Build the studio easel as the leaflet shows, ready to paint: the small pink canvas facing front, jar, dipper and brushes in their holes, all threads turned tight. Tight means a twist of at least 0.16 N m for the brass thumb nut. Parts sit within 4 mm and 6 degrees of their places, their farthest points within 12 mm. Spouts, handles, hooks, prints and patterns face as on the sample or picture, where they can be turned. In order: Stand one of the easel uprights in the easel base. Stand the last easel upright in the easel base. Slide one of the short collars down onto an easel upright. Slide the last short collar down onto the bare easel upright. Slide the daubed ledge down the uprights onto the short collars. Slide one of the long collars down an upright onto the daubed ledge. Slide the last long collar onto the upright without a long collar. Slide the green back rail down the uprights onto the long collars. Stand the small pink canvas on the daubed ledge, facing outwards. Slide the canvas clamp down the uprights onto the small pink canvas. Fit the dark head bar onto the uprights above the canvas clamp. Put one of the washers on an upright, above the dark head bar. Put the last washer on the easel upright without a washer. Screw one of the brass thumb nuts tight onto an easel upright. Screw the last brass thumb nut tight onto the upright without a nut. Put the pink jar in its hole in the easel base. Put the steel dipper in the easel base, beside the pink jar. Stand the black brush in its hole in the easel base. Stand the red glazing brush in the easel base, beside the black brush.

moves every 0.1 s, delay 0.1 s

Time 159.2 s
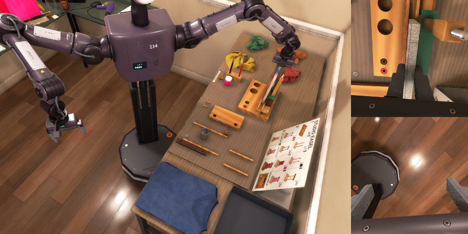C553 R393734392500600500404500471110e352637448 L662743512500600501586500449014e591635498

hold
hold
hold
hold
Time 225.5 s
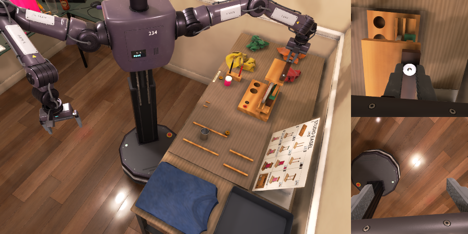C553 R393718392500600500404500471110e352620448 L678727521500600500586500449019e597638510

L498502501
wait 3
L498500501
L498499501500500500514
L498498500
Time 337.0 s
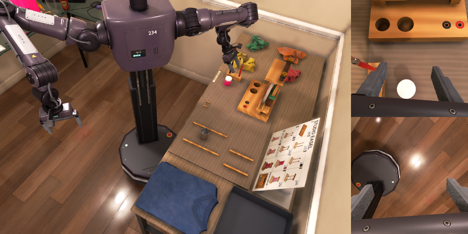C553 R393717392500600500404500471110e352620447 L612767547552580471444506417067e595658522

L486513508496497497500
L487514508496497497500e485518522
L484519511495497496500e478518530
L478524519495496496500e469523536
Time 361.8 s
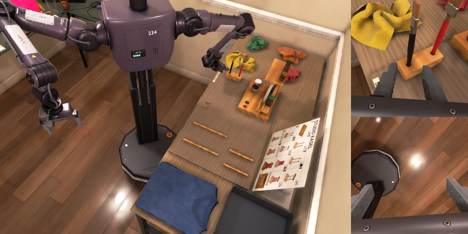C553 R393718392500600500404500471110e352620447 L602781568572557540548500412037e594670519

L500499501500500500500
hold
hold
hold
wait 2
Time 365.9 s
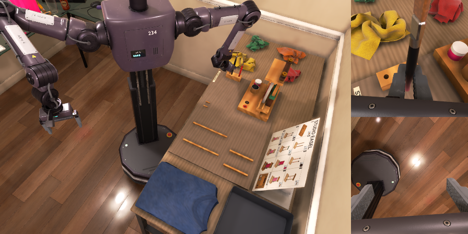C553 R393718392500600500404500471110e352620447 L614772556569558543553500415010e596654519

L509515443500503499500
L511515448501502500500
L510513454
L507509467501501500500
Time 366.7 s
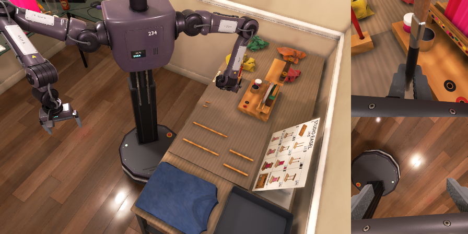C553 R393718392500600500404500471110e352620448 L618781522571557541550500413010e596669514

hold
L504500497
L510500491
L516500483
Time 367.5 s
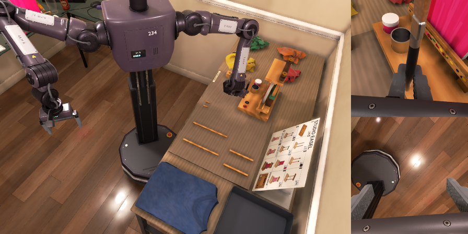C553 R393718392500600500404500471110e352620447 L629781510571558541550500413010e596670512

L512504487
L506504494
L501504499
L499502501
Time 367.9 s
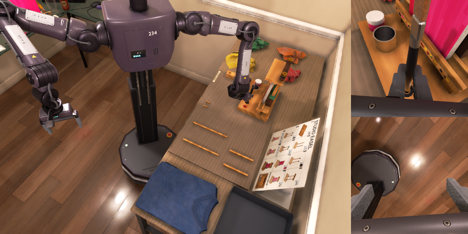C553 R393718392500600500404500471110e352620448 L634783505571558540549500413010e597671509

hold
hold
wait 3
L499500500
L499501500501499499500
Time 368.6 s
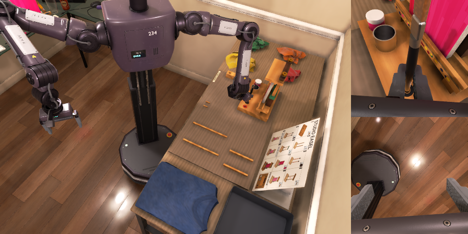C553 R393718392500600500404500471110e352620448 L634783505571558540549500413010e597672509

L499502501
L500503501
L500503501
L499503501
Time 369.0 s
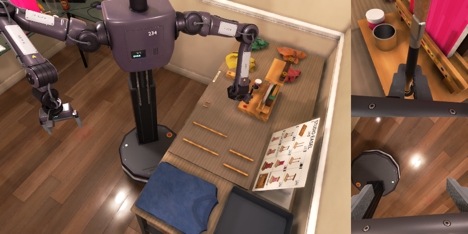C553 R393718392500600500404500471110e352620448 L634785505571557541550500413010e596673508

hold
hold
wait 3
L499498501
hold
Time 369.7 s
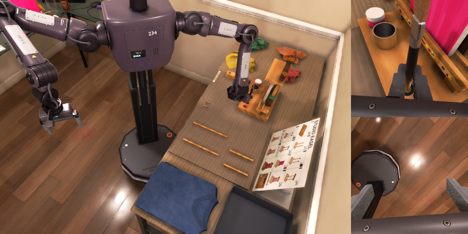C553 R393718392500600500404500471110e352620448 L634785505571557541550500413010e596674507

hold
hold
L500502500
L500506501
L499509501
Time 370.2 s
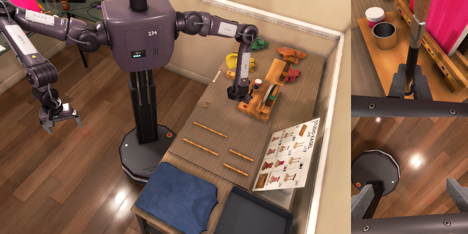C553 R393718392500600500404500471110e352620448 L634786505571557541550500413010e596674507

L499511501
L499509501
L499505501
hold
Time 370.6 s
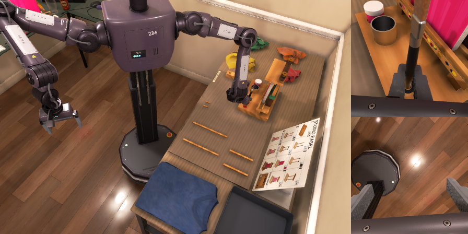C553 R393718392500600500404500471110e352620448 L634790505571557541550500413010e595677506

L499500500500500500518
hold
hold
hold
hold
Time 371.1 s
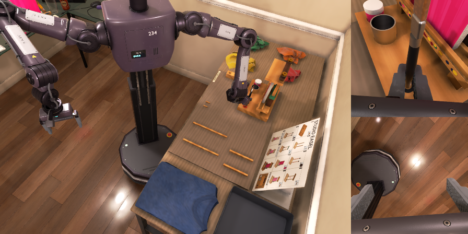C553 R393718392500600500404500471110e352620448 L634790505571557541550500413016e595678506

hold
hold
hold
hold
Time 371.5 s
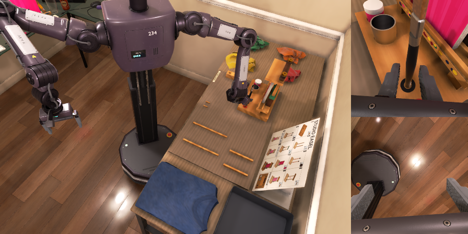C553 R393718392500600500404500471110e352620448 L634790505571557541550500413028e595678506

hold
L496497499
L491493497
L484487494
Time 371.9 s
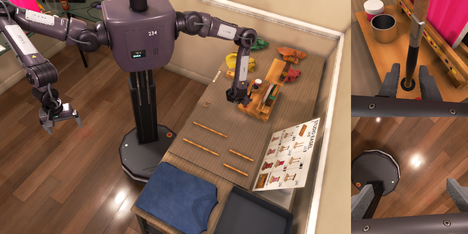C553 R393718392500600500404500471110e352620448 L632790504571557541550500413028e595678506

L478483494500500500508
L474482503
L473483517500500500500
L476488534
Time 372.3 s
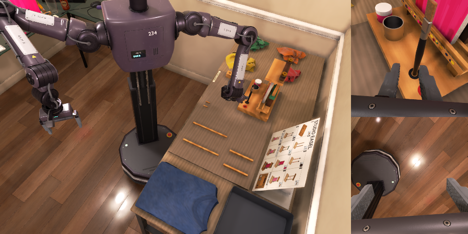C553 R393718392500600500404500471110e352620448 L623783504571558540549500413028e596676507

L481495548
L486499557
L491502559501500500500
L496503559
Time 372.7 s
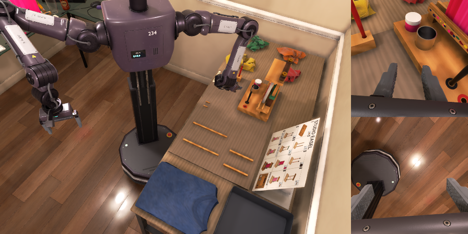C553 R393718392500600500404500471110e352620448 L616781526571557541550500413036e596669513

L499502558500499500500
L501500554499498500500
L502500547498498501500
L502499535
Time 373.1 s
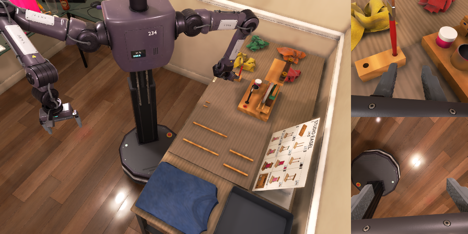C553 R393718392500600500404500471110e352620447 L617781551571557542551500414036e596664517

L500499521499499500500
L499500510
hold
hold
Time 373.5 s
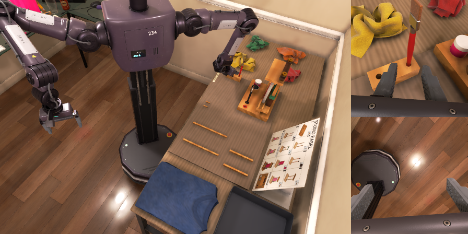C553 R393718392500600500404500471110e352620447 L618781559570558542552500415036e596663519

hold
hold
hold
L505504504
L511509508
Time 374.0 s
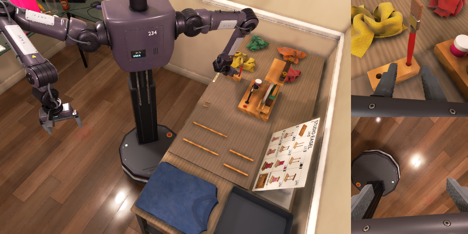C553 R393718392500600500404500471110e352620447 L618782559570558542552500415036e596663519

L518515513
L522518516
L519517514
L515513511
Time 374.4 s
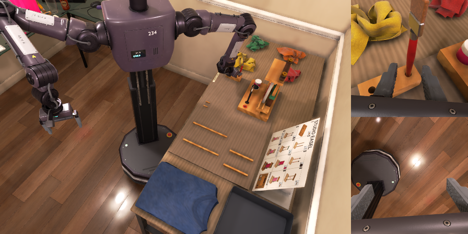C553 R393718392500600500404500471110e352620447 L627789564570558542552500415036e595669518

L509508508
L504503505
L501501502
hold
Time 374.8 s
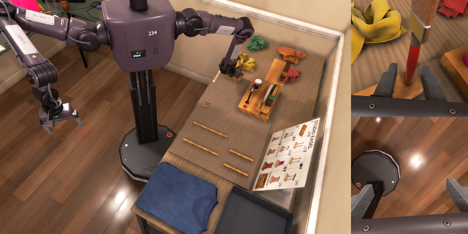C553 R393718392500600500404500471110e352620447 L631792567570558542552500415036e594674518

hold
L499499500500500500464
hold
hold
L500500501
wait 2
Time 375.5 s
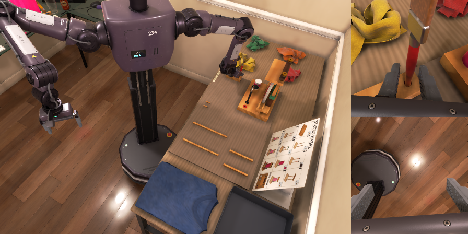C553 R393718392500600500404500471110e352620447 L631792567570558542552500415021e594674518

hold
hold
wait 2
L499496501
L499492501
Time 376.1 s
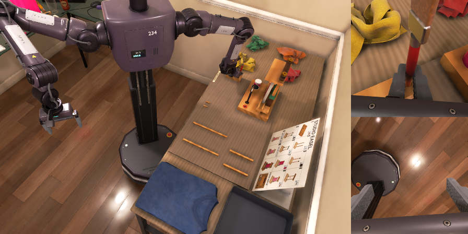C553 R393718392500600500404500471110e352620447 L631792567570558542552500415010e594674518

L499486501
L499481500
L500476500
L499475500
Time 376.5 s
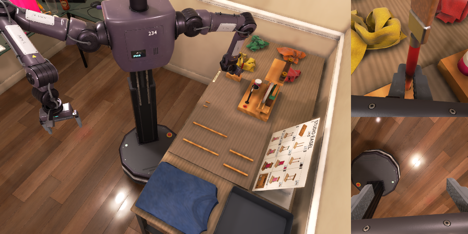C553 R393718392500600500404500471110e352620447 L631785567570558542552500415010e595668518

L497476496501499500500
L496478488
L492484475501499500500
L487492462501499500500
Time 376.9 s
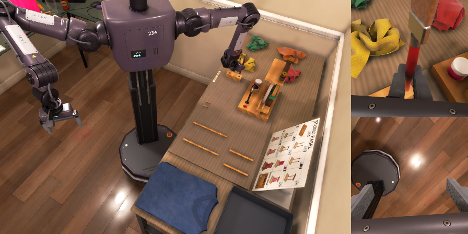C553 R393718392500600500404500471110e352620447 L629775563569557544553501415010e596657519

L483499452501500500500
L482506445500501500500
L482510442500502500500
L483511442499503499500
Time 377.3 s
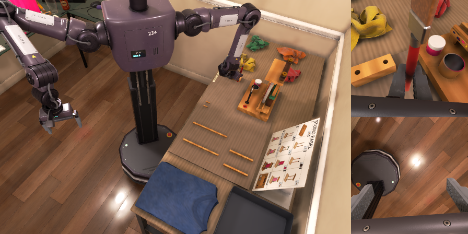C553 R393718392500600500404500471110e352620447 L621776540569558544552502415010e596656519

L485510446499503499500
L487509453e500535478
L491507466
L495504479500500499500
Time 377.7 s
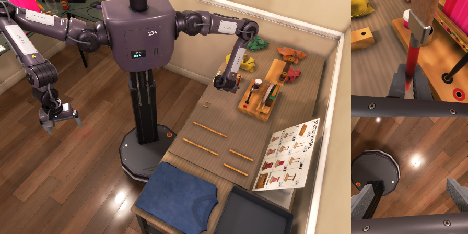C553 R393718392500600500404500471110e352620447 L614780517571558540550500413010e596671512

L497502492
hold
hold
hold
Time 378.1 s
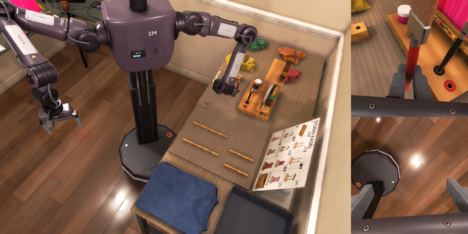C553 R393718392500600500404500471110e352620448 L613781514571557541550500413010e596675508

L504500496
L509500490
L516500483
L522499477
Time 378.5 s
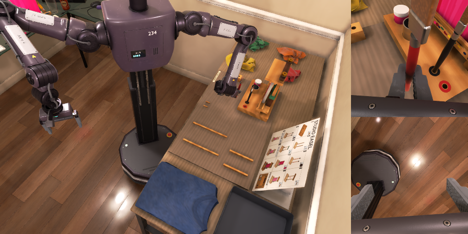C553 R393718392500600500404500471110e352620447 L616781511571557541550500413010e596675508

L525499474499501500500
L524500475
L519502481
L512505487
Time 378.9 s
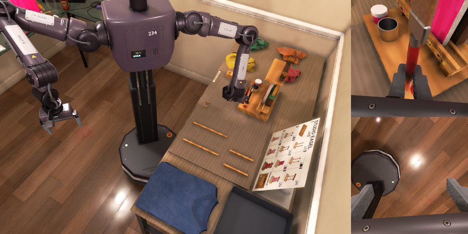C553 R393718392500600500404500471110e352620448 L626781499571558540549500413010e596675506

L506505494
L501503499
L499502501
L499500501
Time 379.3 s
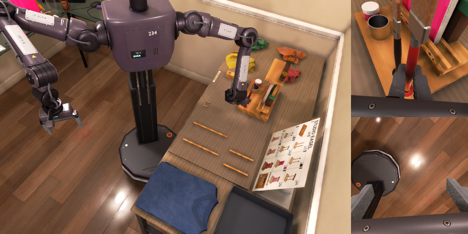C553 R393718392500600500404500471110e352620448 L629783496571558540549499413010e596677504

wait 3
L500500501
hold
L500500501500499500500
L500502501
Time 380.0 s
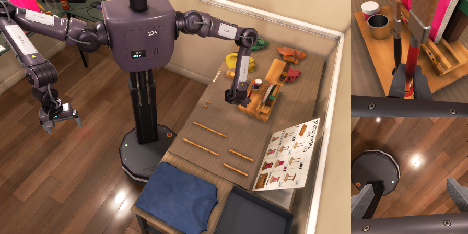C553 R393718392500600500404500471110e352620448 L629784496571558540549499413010e596677504

L499504500
L499504501
L500502501
hold
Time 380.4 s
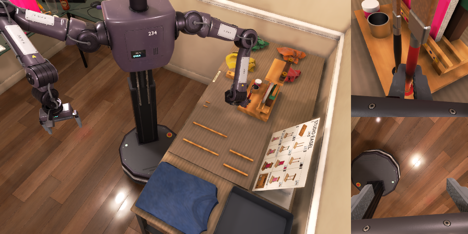C553 R393718392500600500404500471110e352620448 L629785496571558541550500413010e595678503

hold
L499503500
L499506500
L499509501
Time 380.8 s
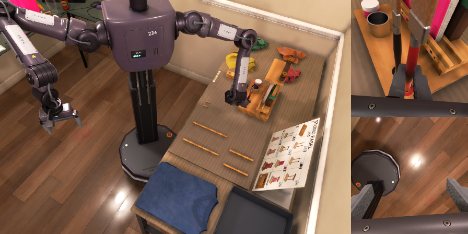C553 R393718392500600500404500471110e352620448 L629786496571558540550500413010e595679503

L500510501
L499508501
L499505501
hold
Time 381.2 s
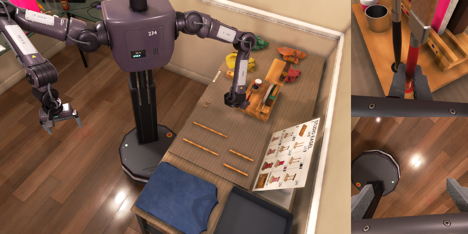C553 R393718392500600500404500471110e352620448 L629790496571558540550500413010e594681501

L499500501500500500518
hold
hold
hold
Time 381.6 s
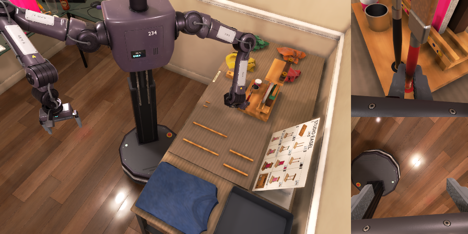C553 R393718392500600500404500471110e352620448 L629791496571557541550500413017e594682501

hold
hold
hold
hold
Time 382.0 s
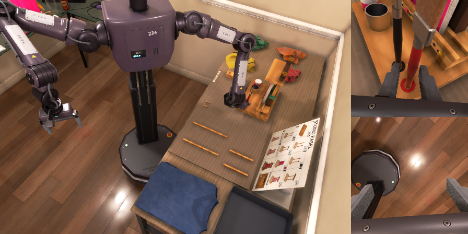C553 R393718392500600500404500471110e352620448 L629791496571558541550500413028e594682501

L500500500e498503505
Le497504511
Le496504513
Le496504513
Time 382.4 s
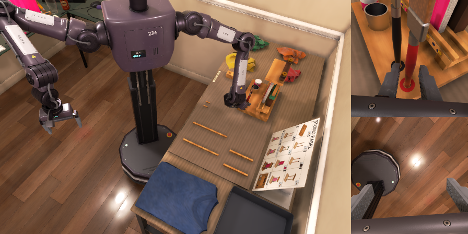C553 R393718392500600500404500471110e352620448 L629791496571558541550500413028e594683504

Le496504512
Le496504512
Le496504512
Le495504512
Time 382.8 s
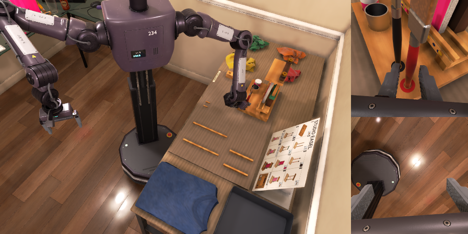C553 R393718392500600500404500471110e352620448 L629791496571558541550500413028e592684509

Le495503513
Le494504513
Le494504512
Le494503512
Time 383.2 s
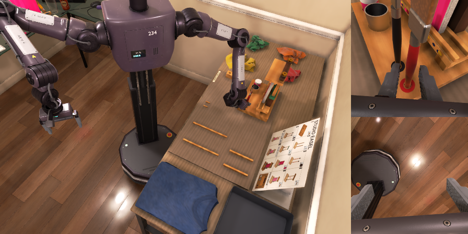C553 R393718392500600500404500471110e352620448 L629791496571558541550500413028e590686515

Le494503513
Le493504513
Le494503512
Le494502512
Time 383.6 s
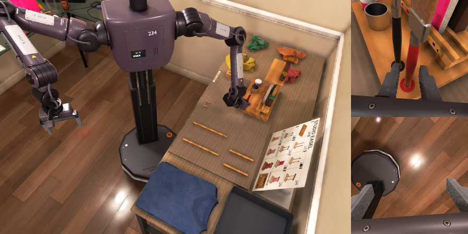C553 R393718392500600500404500471110e352620447 L629791496571558541550500413028e587687521

Le493503512
Le493503511
Le493502510
Le493502510
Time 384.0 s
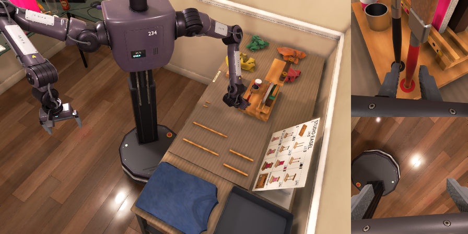C553 R393718392500600500404500471110e352620448 L629791496571558541550500413028e584689526

Le493503509
L497497499
L494494497
L488490494
